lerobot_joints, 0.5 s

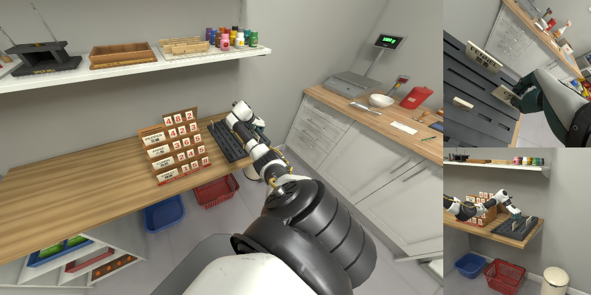R joints 27 41 62 -4 -94 88, 391 -675 116, -2 -5 -100, -34 -94 5, 2, tips 15 39 124, 24 56 125, 7 56 126, -10 40 63, -21 39 56. Torso joints 441. Base. Head -45 46. Camera 49 -64 685, 49 -49 -72, -70 -71 0
{"j1.pos": 27.2, "j2.pos": 41.5, "j3.pos": 61.6, "j4.pos": -4.1, "j5.pos": -94.4, "j6.pos": 87.9, "grip.pos": 2, "thumb_x.pos": 15.4, "thumb_y.pos": 39.2, "thumb_z.pos": 124.2, "index_x.pos": 23.7, "index_y.pos": 56.0, "index_z.pos": 125.0, "middle_x.pos": 7.0, "middle_y.pos": 55.6, "middle_z.pos": 125.6, "ring_x.pos": -9.9, "ring_y.pos": 40.0, "ring_z.pos": 62.7, "little_x.pos": -21.0, "little_y.pos": 39.3, "little_z.pos": 56.3, "t1.pos": 441.4, "forward.pos": 0.0, "left.pos": 0.0, "turn_left.pos": 0.0, "pan.pos": -44.8, "tilt.pos": 45.7}

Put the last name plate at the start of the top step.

{"j1.pos": 28.8, "j2.pos": 36.3, "j3.pos": 78.2, "j4.pos": -8.7, "j5.pos": -105.1, "j6.pos": 78.3, "grip.pos": 0, "thumb_x.pos": 16.2, "thumb_y.pos": 50.1, "thumb_z.pos": 120.6, "index_x.pos": 22.8, "index_y.pos": 50.9, "index_z.pos": 123.2, "middle_x.pos": 6.3, "middle_y.pos": 50.1, "middle_z.pos": 122.9, "ring_x.pos": -9.8, "ring_y.pos": 40.4, "ring_z.pos": 57.5, "little_x.pos": -20.9, "little_y.pos": 40.4, "little_z.pos": 52.6, "t1.pos": 441.4, "forward.pos": 0.0, "left.pos": 0.0, "turn_left.pos": 0.0, "pan.pos": -44.6, "tilt.pos": 45.7}
